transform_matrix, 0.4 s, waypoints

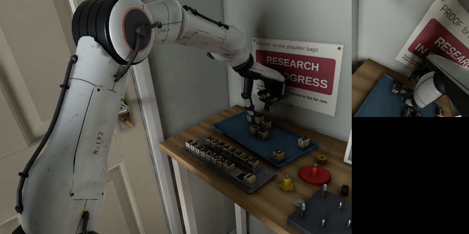R 772 -208 59, 0 0 -100, 74 -67 -1, 24, tips 21 35 177, 22 98 178, 9 62 105, -14 57 94, -30 56 84. Camera -93 -308 494, 80 39 -45, 36 -92 -15
matrix: 0.672 0.741 -0.004 0.772 0.741 -0.672 0.003 -0.208 -0.001 -0.005 -1.000 0.059; gripper: 0.024; thumb: 0.021 0.035 0.177; index: 0.022 0.098 0.178; middle: 0.009 0.062 0.105; ring: -0.014 0.057 0.094; little: -0.030 0.056 0.084

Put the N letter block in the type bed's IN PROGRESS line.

matrix: 0.672 0.741 -0.004 0.772 0.741 -0.672 0.004 -0.208 0.000 -0.006 -1.000 0.037; gripper: 0.009; thumb: 0.021 0.047 0.177; index: 0.022 0.086 0.178; little: -0.031 0.056 0.084
